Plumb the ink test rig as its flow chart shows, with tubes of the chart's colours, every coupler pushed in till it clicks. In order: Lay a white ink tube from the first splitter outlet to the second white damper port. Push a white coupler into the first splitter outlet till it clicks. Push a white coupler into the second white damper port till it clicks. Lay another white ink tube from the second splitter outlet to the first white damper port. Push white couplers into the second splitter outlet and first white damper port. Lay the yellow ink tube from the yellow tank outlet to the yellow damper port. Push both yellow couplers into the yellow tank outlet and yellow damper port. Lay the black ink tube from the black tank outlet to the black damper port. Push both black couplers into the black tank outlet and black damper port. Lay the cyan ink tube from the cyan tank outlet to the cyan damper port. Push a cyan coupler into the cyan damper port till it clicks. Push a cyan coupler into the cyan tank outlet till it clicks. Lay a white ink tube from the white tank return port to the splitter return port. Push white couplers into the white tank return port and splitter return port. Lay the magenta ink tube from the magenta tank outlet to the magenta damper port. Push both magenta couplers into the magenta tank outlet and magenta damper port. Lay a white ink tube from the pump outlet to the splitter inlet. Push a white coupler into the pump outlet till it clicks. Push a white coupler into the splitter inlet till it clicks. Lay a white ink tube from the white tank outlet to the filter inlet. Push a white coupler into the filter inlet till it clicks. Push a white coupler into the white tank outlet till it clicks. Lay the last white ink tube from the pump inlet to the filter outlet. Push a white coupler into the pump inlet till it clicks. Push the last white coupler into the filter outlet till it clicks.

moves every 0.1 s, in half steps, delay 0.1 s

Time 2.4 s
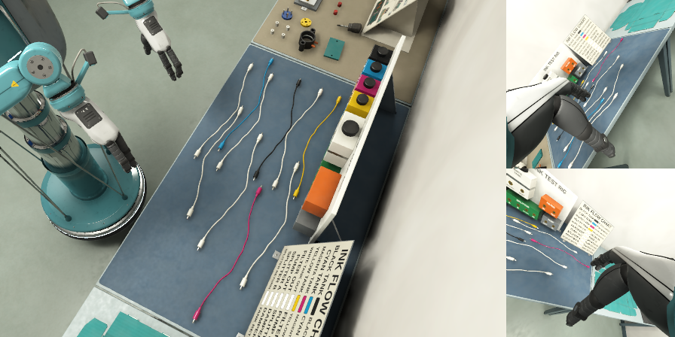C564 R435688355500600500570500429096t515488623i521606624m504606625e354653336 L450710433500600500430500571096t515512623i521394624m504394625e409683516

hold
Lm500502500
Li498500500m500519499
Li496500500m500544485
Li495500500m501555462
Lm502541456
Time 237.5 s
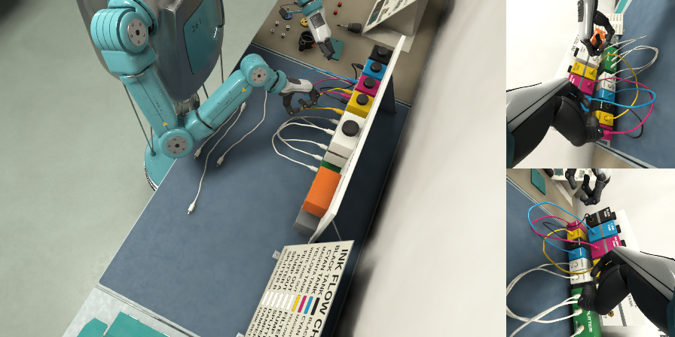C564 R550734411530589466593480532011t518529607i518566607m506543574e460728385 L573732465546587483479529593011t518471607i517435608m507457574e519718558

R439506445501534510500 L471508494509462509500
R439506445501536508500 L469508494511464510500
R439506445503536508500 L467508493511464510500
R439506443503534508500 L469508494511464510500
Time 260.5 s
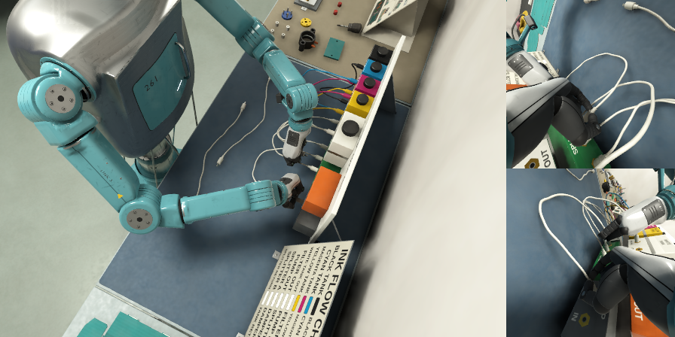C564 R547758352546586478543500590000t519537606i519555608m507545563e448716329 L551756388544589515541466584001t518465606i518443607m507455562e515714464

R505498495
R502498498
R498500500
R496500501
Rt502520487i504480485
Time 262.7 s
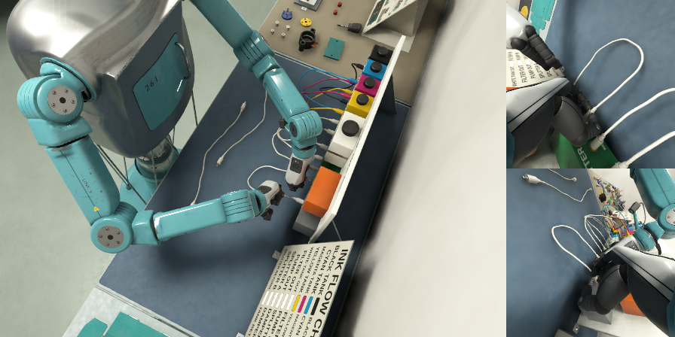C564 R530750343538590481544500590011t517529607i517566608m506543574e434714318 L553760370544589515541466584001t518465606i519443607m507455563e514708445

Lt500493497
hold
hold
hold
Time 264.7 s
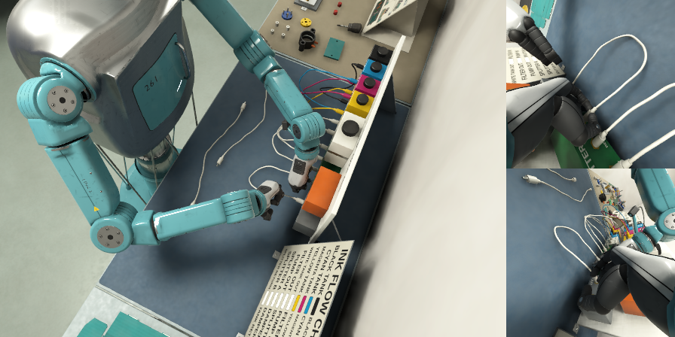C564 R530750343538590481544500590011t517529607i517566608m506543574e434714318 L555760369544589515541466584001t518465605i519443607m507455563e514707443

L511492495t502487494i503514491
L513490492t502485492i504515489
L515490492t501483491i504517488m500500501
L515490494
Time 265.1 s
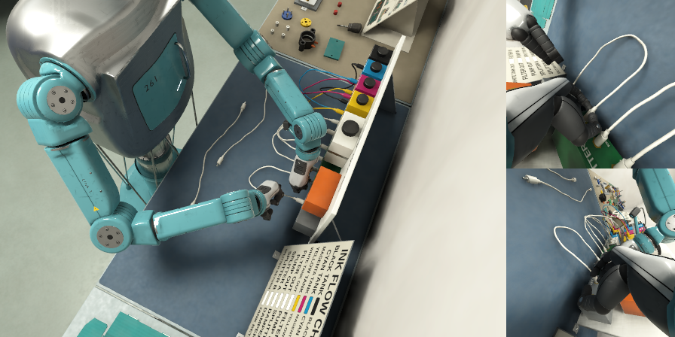C564 R530750343538590481544500590011t517529607i517566608m506543574e434714318 L556760368543589515541465584001t519465605i519443607m507455562e515706442

hold
L508494497
L502494498
hold
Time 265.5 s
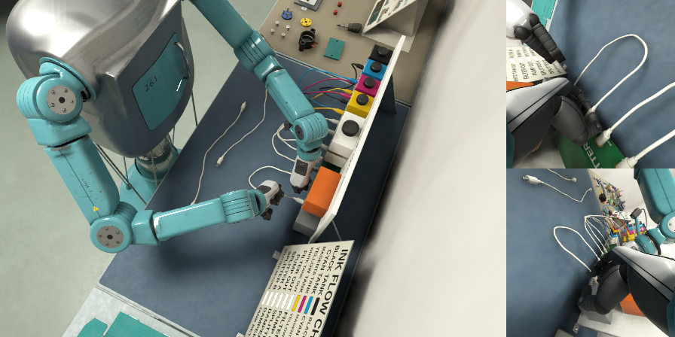C564 R530750343538590481544500590011t517529607i517566608m506543574e434714318 L556759368543589515541466584001t519464606i519443608m507455563e515705441

L502496498
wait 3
L502498498t500492496i502510494
L502500500498500498500t499500500i500501500
L496500501495502489500t500501500i500499500
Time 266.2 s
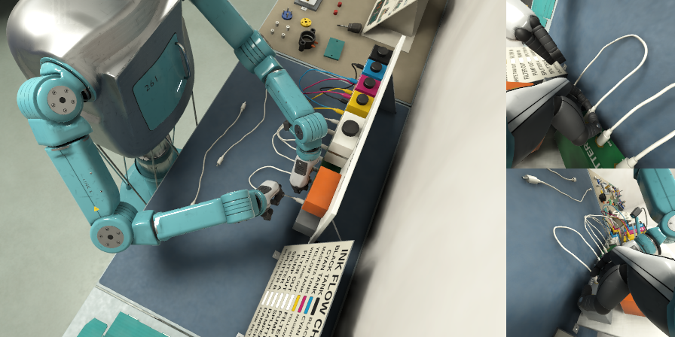C564 R530750343538590481544500590011t517529607i517566608m506543574e434714318 L556759368544589515541466584001t519465606i518443608m507455563e515705442

L489500507491506480500t500501500i500498500
L485502508489510476500t501502500i500498499
L482504510489508478500t501503501i500498499
L487502504494506487500t500503500i499496500m500500501
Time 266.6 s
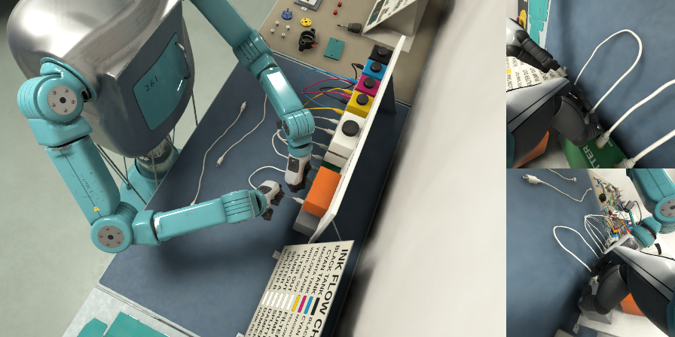C564 R530750343538591482544500590011t517529607i517566608m506543574e434714318 L554759369556583507541465585004t519467606i518441608m507455563e513711448

Lt499501500m500501505
L500500500500500500500m500500506
Lt499500500m500500506
Lm500500506
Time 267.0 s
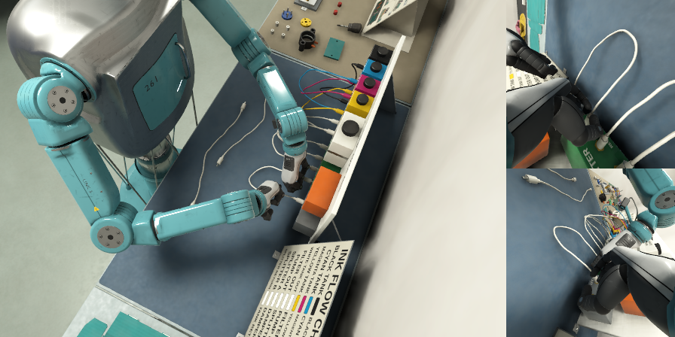C564 R530750343538591481544500590011t517529607i517566608m506543574e434714318 L553759369559581504541466585008t519469606i518437608m507455568e512714452

Lm500501505
Lm500500502
Lm500500502
Lt499497500i500503500
Lt500495500i501505500
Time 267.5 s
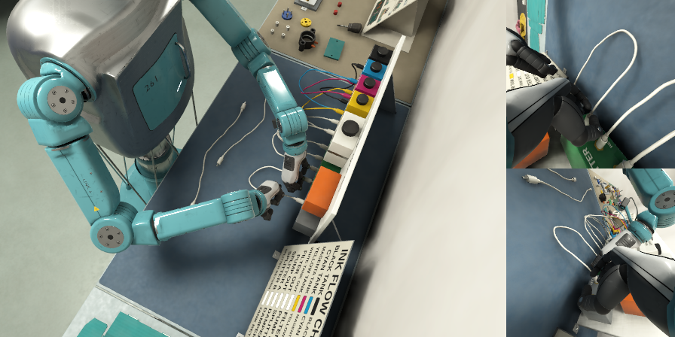C564 R530750343538590481544500590011t517529607i517566608m506543574e434714318 L553759369559581504541466585008t518469606i518437608m507456573e512714452

Li501505500
Lt500497500i501505500
Li501505500
Lt499504500i500505500
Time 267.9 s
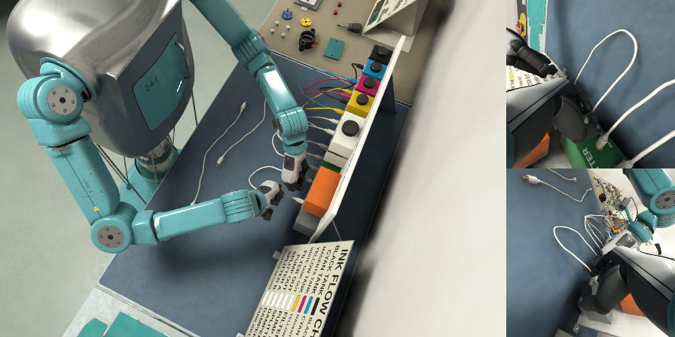C564 R530750343538590481544500590011t517529607i517566608m506543574e434714318 L553759369559581504541466585000t518464606i519443608m507456574e512714452

Lt500500499i500503498
Lt501491494i501509493m500501498
Lt502482489i503514489m500500497
Lt503481488i504516488m500500497
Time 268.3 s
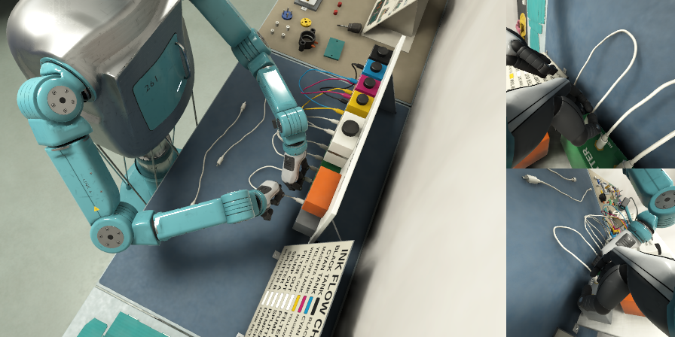C564 R530750343538591481544500590011t517529607i517566608m506543574e434714318 L553759369559581504541466585000t518465606i519446607m507456573e512714452

Lt503482489i504517489m500500497
L502498498t502485492i503514492m500500497
L504496499t501489495i502510495m500500497
L508496497i502510494m500500497
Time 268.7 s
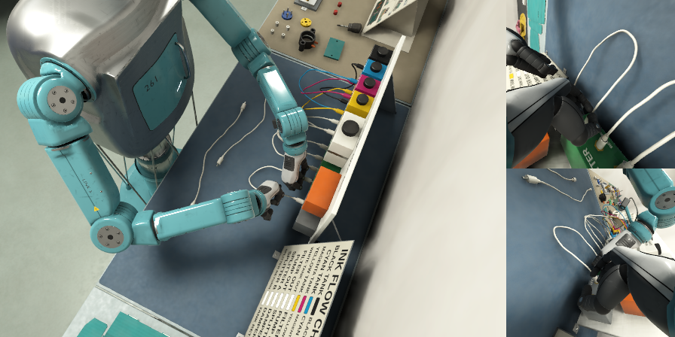C564 R530750343538590481544500590011t517529607i517566608m506543574e434714318 L553759369559581504541466585000t518464606i519446608m507456569e512713452

L514496498t501487493i503512493m500500497
L517496496t501485492i503514491m500500497
L519496497498500498500t501484490i503516489m500500497
Lt501482489i504518487m500500497
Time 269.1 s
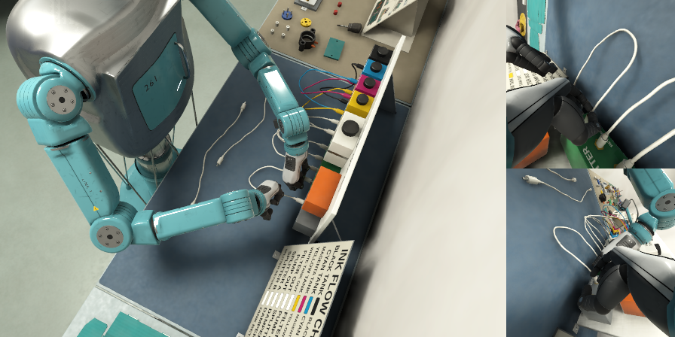C564 R530750343538590481544500590011t517529607i517566608m506543574e434714318 L554759369558581505541466584000t519463605i519446608m507456566e513713451

Lt501481488i504519486m500499498
hold
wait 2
L521494495
L525494493
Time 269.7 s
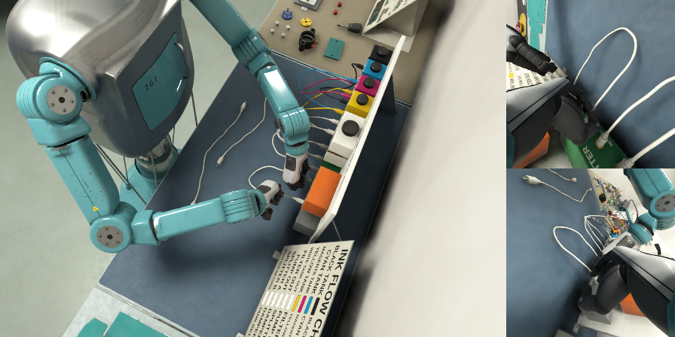C564 R530750343538590481544500590011t517529607i517566608m506543574e434714318 L554759369559581504541466584000t519463605i519446608m507455563e513713451

L529492494
L527492496
L531492494
L535492495
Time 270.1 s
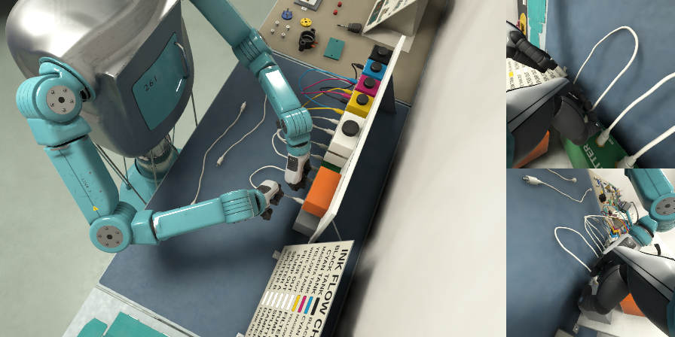C564 R530750343538590481544500590011t517529607i517566608m506543574e434714318 L556759368558581504541466584000t519462604i520446607m507455563e513712450

L535492495
L533492497
L521494497
L508494499
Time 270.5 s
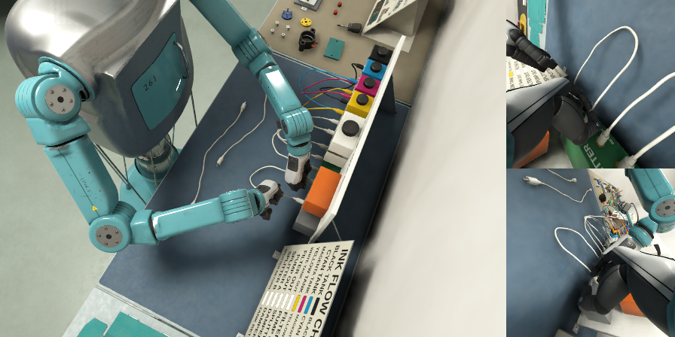C564 R529750343539590481544500590011t517529607i517566608m506543574e434714318 L556759368558581504542466584000t519462604i520446607m507455563e513712450

L506494499
hold
hold
hold
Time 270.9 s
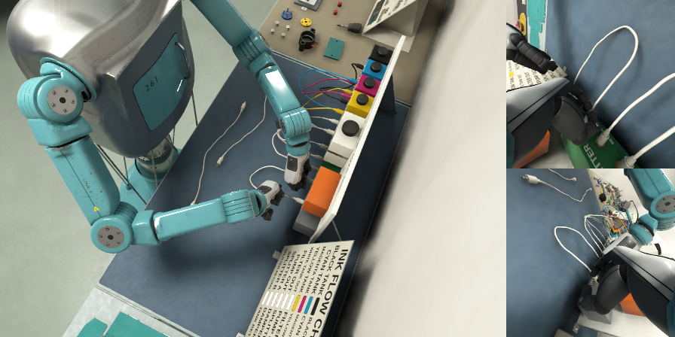C564 R530750343538590481544500590011t517529607i517566608m506543574e435714318 L555759368559581504541466585000t519462604i519446607m507455563e513712451

hold
L504496499
L502498500
L500498502
L496500501
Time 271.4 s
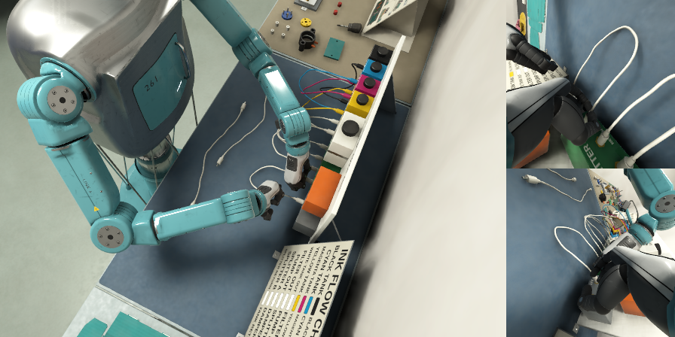C564 R530750343538590481544500590011t517529607i517566608m506543574e434714318 L555759369559581504541466585000t518462605i519446608m507455563e513713451

Lt502483490i504518488m500500499
Lt502487493i503515491
Lt502488494i503514492
Lt501490495i502512493
Lt502488494i503513492
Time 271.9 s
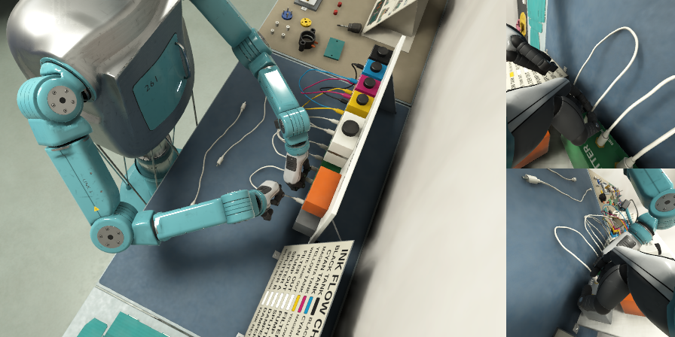C564 R530750343538591481544500590011t517529607i517566608m506543574e434714318 L555759369559580504540466585000t518463605i519446608m507455562e513713451

L498500502t501493496i502507494m500500503
R496498501 L495498503t500501501i499498498m499501506
R487494506 L487488508t500507501i499490499m499501510
R476488511 L476472513t500509502i498489500m500501509
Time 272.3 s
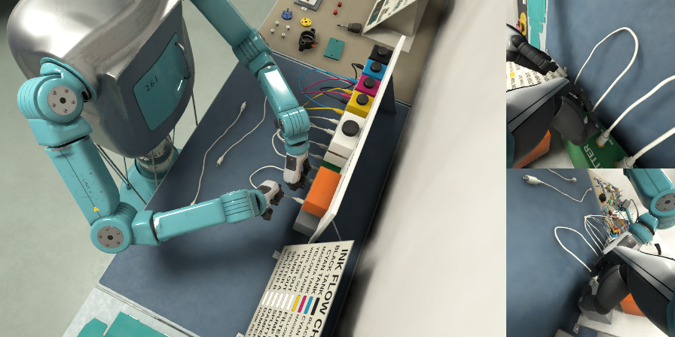C564 R530750343538591481544500590011t517529607i517566608m506543574e434714318 L554758369559580504540466585000t518464606i519444608m506456566e513713452

R461482519502504500500 L465444517i498491501m500500506
R452480525504510499500 L458422522t500503500i499497500
R458484522505520497500 L456414526498494502500
R473492516507528495500 L459422533494486501500i500501500
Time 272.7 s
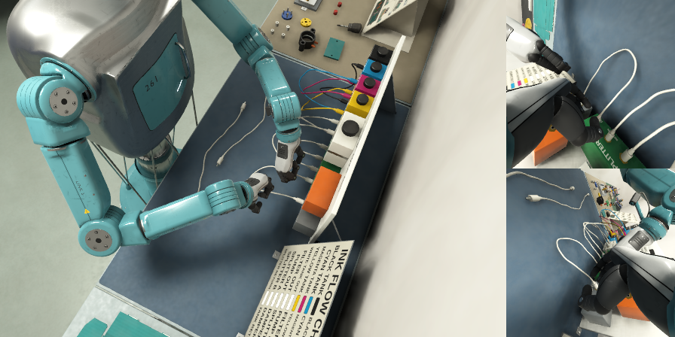C564 R521746347538590481548498588011t517529607i517566608m506543574e428715316 L547746373559580504540466585011t518471607i517434608m506456574e514714456

R484496512509530493500 L473448537488478502500
R488500510509530493500e468530528 L487474536484472502500
R490500511509530493500 L495492534481468503500
R490502511507530493500 L499500532479466503500
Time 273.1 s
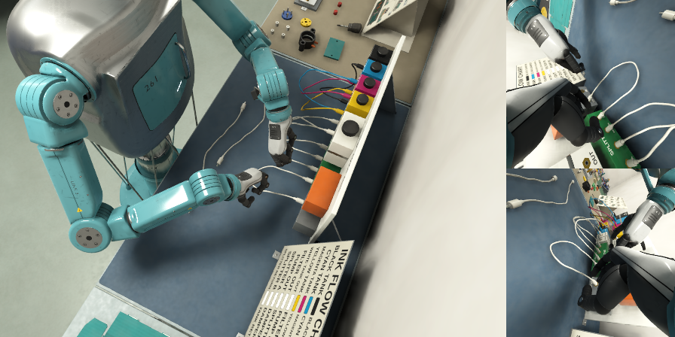C564 R518746350538590478566490574011t517529607i517566608m506543574e420720319 L541736380557582506526476594011t518471607i518435608m506456574e513717462

R490502511507530495500 L499504532479466503500
R490502513507532497500 L499506532482468501500
R488502512505532497500 L501506536484468502500
R488502514504532499500 L500508540484466502500e459528531
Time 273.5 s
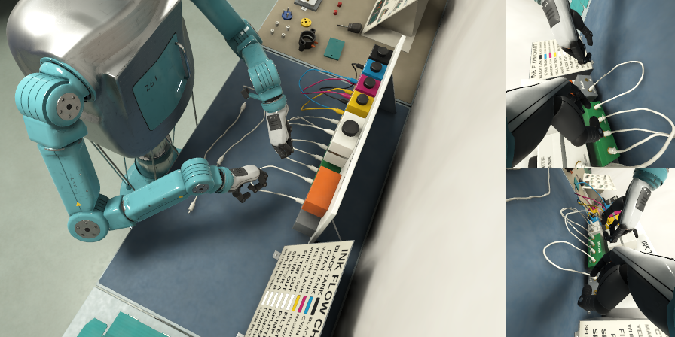C564 R516746352535590475581484557011t517529607i517566608m506543574e416726327 L541737387554584507502490599011t518471607i518435608m506456574e507722470

R486502516504532501500 L500508544484466502500
R485502518502532502500 L501508551486464502500
R485504518502532502500 L501510563492464503500
R485502520501532504500 L501514575495464505500
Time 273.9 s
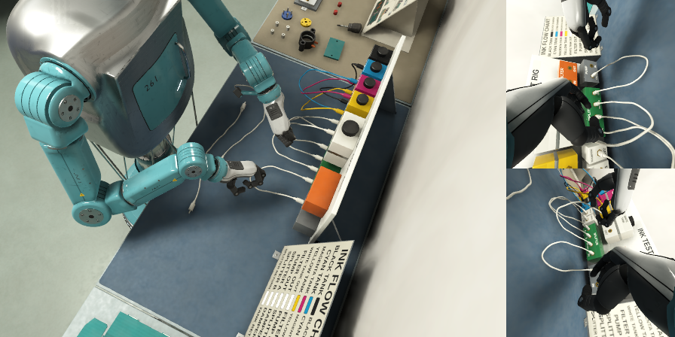C564 R512746355528591469592483536011t517529607i517566608m506543574e414732338 L541739398550586511477501597011t518471607i518435608m506456574e499728477

R483504520501532506500 L501514581495462505500
R481502520499530506500e510512544 L500514583497462506500
R481502522499530508500e514506526 L501514581497462504500
R483502520501532508500e520502519 L501514581497462504500
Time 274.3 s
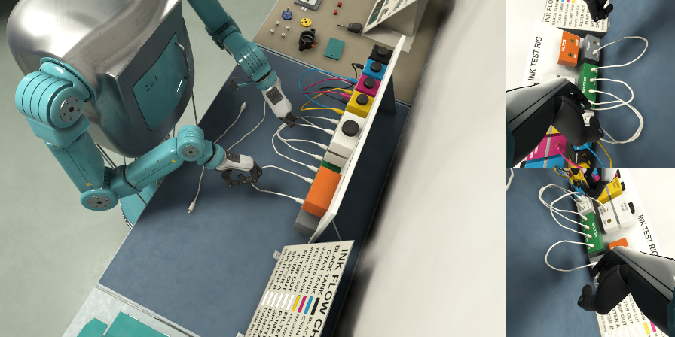C564 R508747359517592465598487514011t517529607i517566608m506543574e414735350 L541742415542588521452503587011t518471607i518435608m506456574e491731486

R483502520501532506500e522500517 L501514581497462506500
R481504520501532506500e524500514 L500514583497464506500
R483504520501532508500e528500516 L500514583497464506500
R483504520501530508500e524500528 L502514583497462506500
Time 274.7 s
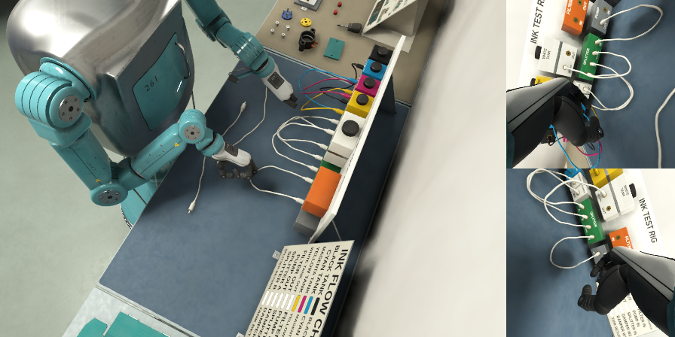C564 R504748363504593463599492490011t517529607i517566608m506543574e419736353 L541745433532590528430503571011t518471607i518435608m506456574e483731495

R483504520501530508500 L502514583497462504500
R481502520499530508500 L501514581497462504500
R483502518499528506500 L501512575499466504500
R486502514501526506500 L501510563499472504500
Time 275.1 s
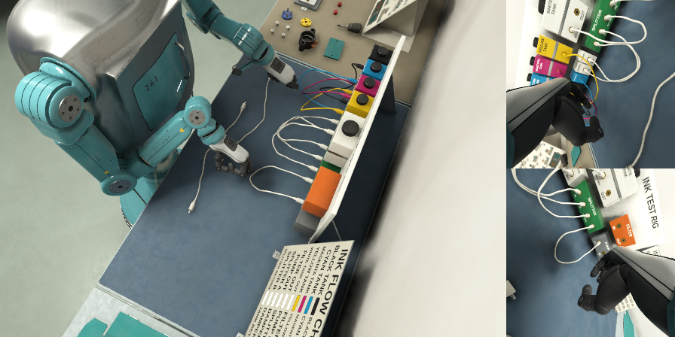C564 R499748367491593464595497468011t517529607i517566608m506543574e423736361 L541748451520592533413502549011t518471607i518435608m506456574e475730503

R490504511501520504500 L500508544499480504500
R493502507499512504500 L500506530500486502500
R495502503500506502500 L500502516500492500500
hold
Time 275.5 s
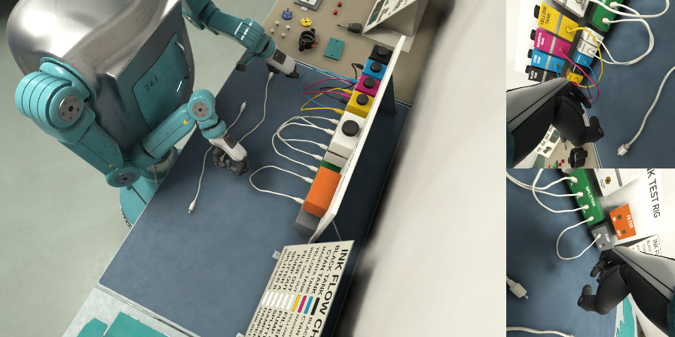C564 R497749369483593466590500457011t517529607i517566608m506543574e425736367 L540749460514593535407500537011t518471607i518435608m506456574e471730506

L500500500
hold
B499501500
B493507500
B483517501
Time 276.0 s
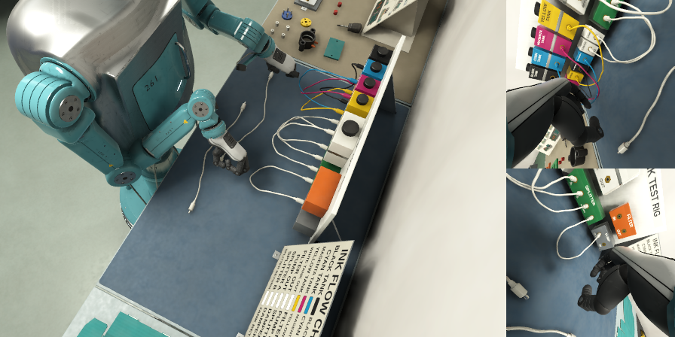C564 R497749370483593466590500456011t517529607i517566608m506543574e425736367 L540749460514593535407500536011t518471607i518435608m506456574e471730506

B475524502
B475523502
B484515501
hold
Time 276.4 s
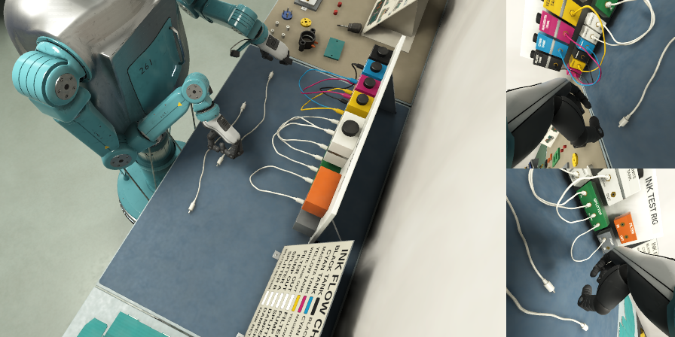C564 R492749384484593466590500457011t517529607i517566608m506543574e421736379 L535749474514593535407501536011t518471607i518435608m506456574e466730518

hold
hold
R500498502
hold
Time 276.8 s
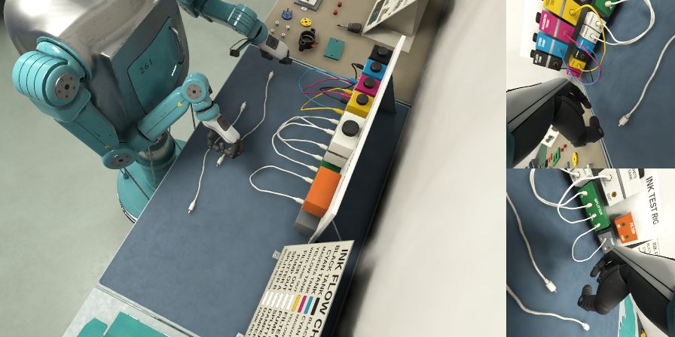C564 R492749383484593466590500457011t517529607i517566608m506543574e420736380 L535749474514593535407500536011t518471607i518435608m506456574e465730520

hold
hold
hold
R495530503 L495530503
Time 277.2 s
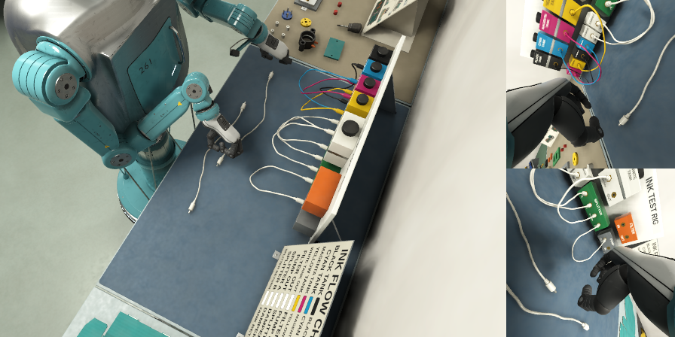C564 R492749383484593466590500457011t517529607i517566608m506543574e420736380 L535749474514593535407500536011t518471607i518435608m506456574e465730520

R491560505 L493560505
R487572506 L491570507
R489564507 L491560505
R493540503 L495538503
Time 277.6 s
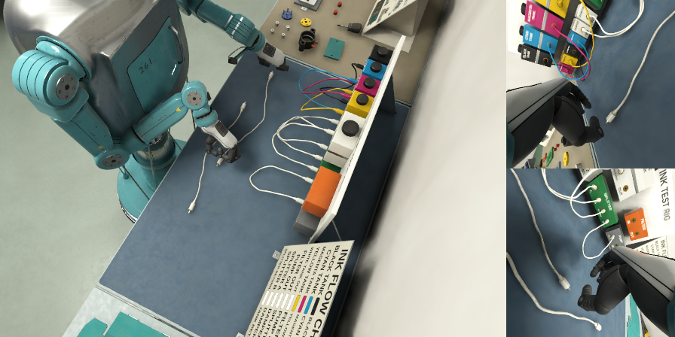C564 R491760384483593466590500456011t517529607i517566608m506543574e415737380 L534760475514593535407500536011t518471607i518435608m506456574e460729522

hold
hold
hold
hold
R503514510500502500500 L500516498500502502500
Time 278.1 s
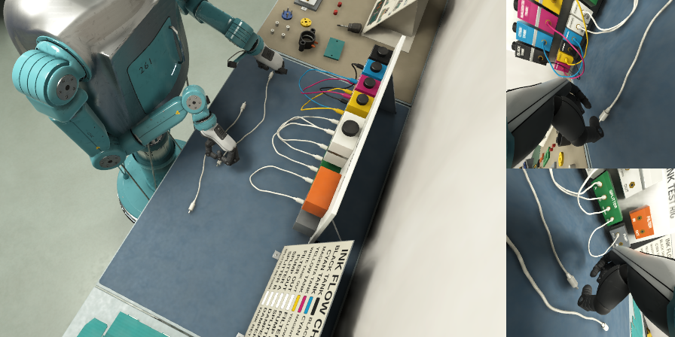C564 R490764384484593466590500457011t517529607i517566608m506543574e413737380 L533764475514593535407500536011t518471607i518435608m506456574e458729522

R503528521500506500500 L499532496
R503532521500506500500 L499536496
R502528514500504498500 L499530496
R501524506 L500522498
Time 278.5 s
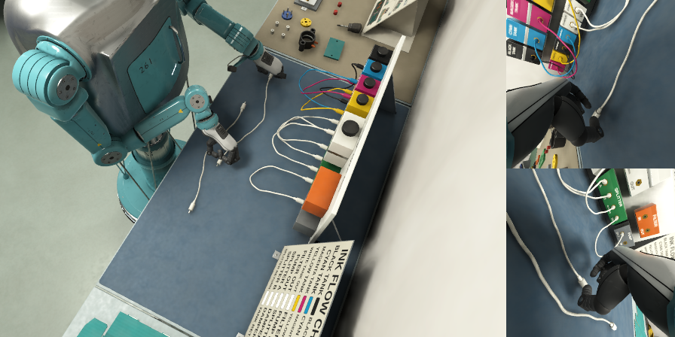C564 R491769388483593467589500454011t517529607i517566608m506543574e413737383 L533770474513593535407500537011t518471607i518435608m506456574e457729522

R502520502 L500518500
R500512500 L500510500
L500504500
hold
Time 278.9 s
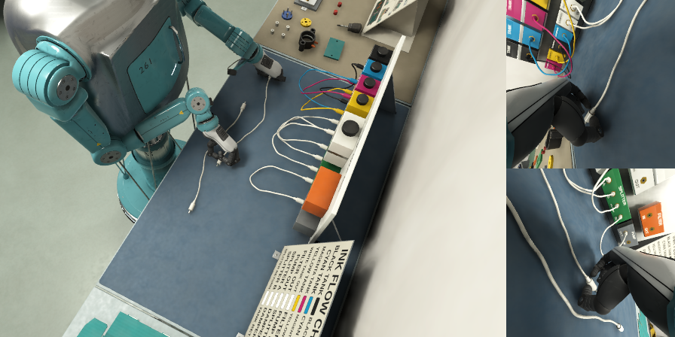C564 R491772389483593467588499453011t517529607i517566608m506543574e412737383 L533772474513593535407500536011t518471607i518435608m506456574e456730521

hold
R500502498t500504500i500495500 L500504500t500495500i501505500
R500504498 L500506500
Rt500504500
R500504500i500495501 Li500504501
Lt500499500i500504501
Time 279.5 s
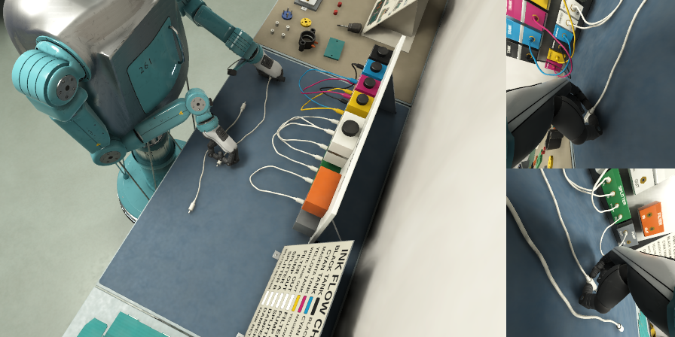C564 R491772388483593467588499453005t517532606i518562607m506543574e412737383 L533773474514593535407500537004t517467606i518439607m506456574e456730521

Rt501502500i501495501 Lt500498500i500504501
R500504502500500502500t500498500i500499500 Lt501499499i501502499
R498500502t501506496i501494496m500500499 L498502502t502491495i502508495m500500497
R500476500500496502500t502513492i503488492m500500497e505500491 L498478500500506502500t502484491i503514491
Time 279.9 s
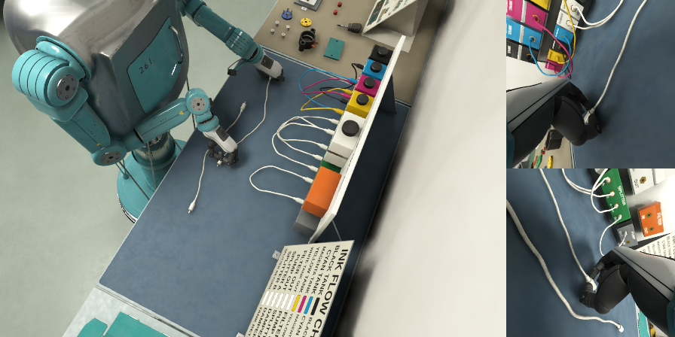C564 R491772388483593467588499453003t517533607i518558608m506543574e413737383 L534772474514593535407500537002t517466606i518442607m506456574e456730521

R505444497500488500500t503518489i504484489 L501448494502512500500t502483490i503515490m500500497
R515426494500478500500t501513493i500487492m500500497 L507432479504520501500t501486492i502514492m500500497
R521426491498468500500t502509497i497490495m500500497 L509434463504528501500t501491496i502510495m500500497
R528428488498464500500t502506498i499492496m500500497 L512438455506534501500t500494498i501508497m500500497
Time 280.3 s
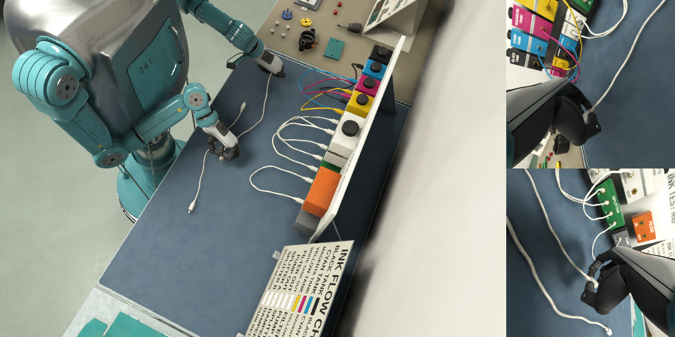C564 R492763388486593466592500461000t517536604i521557607m506543571e414737381 L534764472516593534410499544000t518464605i519442607m506456570e460729523

R528430486498462500500t503507497i499491495m500500497 L513442453506536501500m500500497
R528432486498462500500t503509496i500489494m500500497 L513444453504536501500i501508496m500500497
R528434486498462500500t502512494i502488493m500500497e538488459 L511446453504536501500
R531438484498462500500t502514493i501486491m500500497 L511444451506536501500m500500497
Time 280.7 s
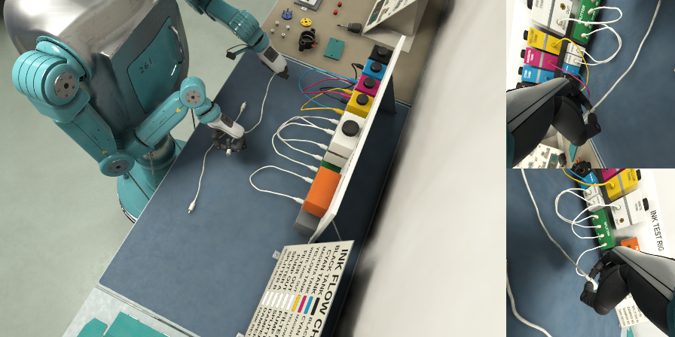C564 R498748385496592462599499487000t518535605i520557608m506543567e420735374 L537751462524591533424497565000t517465606i518442608m506456566e472728522

R533444482500462500500t503516491i500485489 L513446451506536501500
R533454482500462500500t504517490i501483488m500501498 L513452449504536501500
R535460483498462500500e534478448 L514458447504536503500m500499499
R537468483498464500500m500501499e534470432 L514466443506536503500
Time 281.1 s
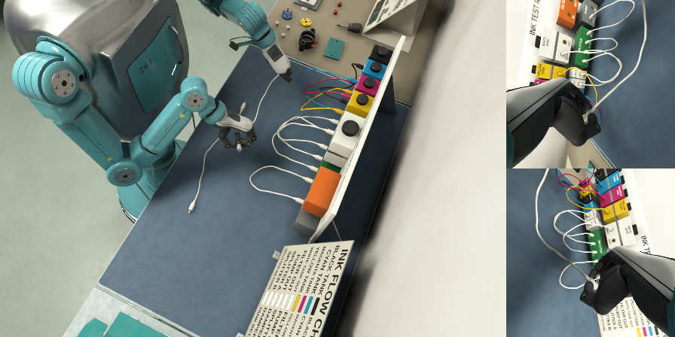C564 R506736381507592461599499516000t518535605i519557607m506544564e428732365 L540740452533590529444494583000t517465606i518442608m506456564e485725517

R539476481500464500500t501516491i503485490m500501499e529464425 L516472442506536501500
R539484479500462500500t501512494i503488493e522462428 L517480440504536501500
R539488479500462500500t501511495i502489494e516468442 L517486438504534501500
R540494477500462500500t501513494i503487492 L517494434504534501500t502492496i502509494
